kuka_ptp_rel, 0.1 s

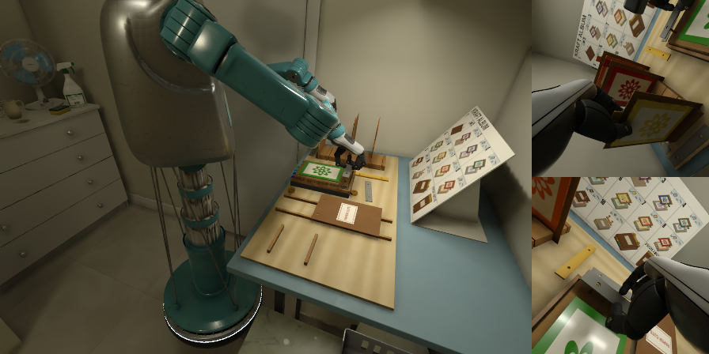R joints 54 26 -79 85 19 -88 106, 513 -190 77, 2 1 -100, 72 -69 1, 9, tips 18 30 107, 18 63 108, 6 45 63. L joints 52 20 -62 93 20 -69 11, 555 71 183, 30 30 -91, -73 68 -1, 0, tips 15 -40 124, 20 -54 125, 4 -54 125. Torso joints 429. Base. Camera -18 -857 540, 27 81 -52, 95 -32 -1

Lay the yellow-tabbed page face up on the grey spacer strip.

R: PTP_REL {A1 -0.14, A2 -0.14, A3 -0.05, A4 -0.46, A5 -0.13, A6 0.37, A7 0.00}
R: GRIP(0.0)
L: PTP_REL {A1 0.17, A2 0.01, A3 0.09, A4 0.11, A5 0.18, A6 -0.22, A7 -0.08}
L: SET_thumb({thumb_x 0.9, thumb_y -3.7, thumb_z -3.0})
L: SET_index({index_x 0.0, index_y 3.7, index_z -2.1})
L: SET_middle({middle_x -0.2, middle_y 1.6, middle_z 0.0})
